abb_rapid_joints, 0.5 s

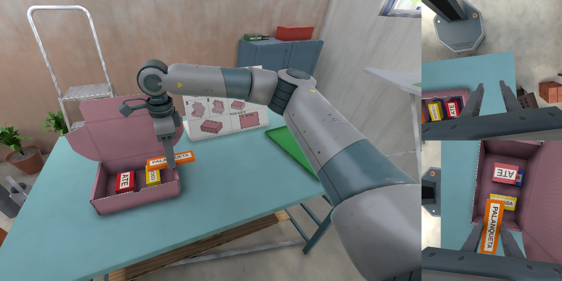R joints 95 23 -84 100 -83 97 -10, 578 -59 912, -1 -1 -100, 100 -4 -1, 44. L joints 114 59 -95 123 109 -97 65, 469 303 977, 0 0 -100, 0 100 0, 44. Torso joints 571. Base. Head -21 37. Camera 134 -30 1311, 74 -28 -61, -35 -94 0
T_ROB_R: MoveAbsJ [95.4,23.0,-84.3,99.9,-83.3,97.2,-9.9], vmax, fine, tool0;
T_ROB_R: g_MoveTo 44.2;
T_ROB_L: MoveAbsJ [114.2,59.0,-94.6,123.1,109.3,-96.9,64.7], vmax, fine, tool0;
T_ROB_L: g_MoveTo 44.0;
Set_torso [570.8];
Set_base [0.0,0.0,0.0];
Set_head [-20.6,37.2];

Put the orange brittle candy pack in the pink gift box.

T_ROB_R: MoveAbsJ [95.8,8.9,-84.7,88.4,-84.6,96.3,-6.9], vmax, fine, tool0;
T_ROB_R: g_MoveTo 34.3;
T_ROB_L: MoveAbsJ [114.3,59.0,-94.6,123.1,109.4,-96.9,64.6], vmax, fine, tool0;
Set_base [0.0,0.1,0.0];
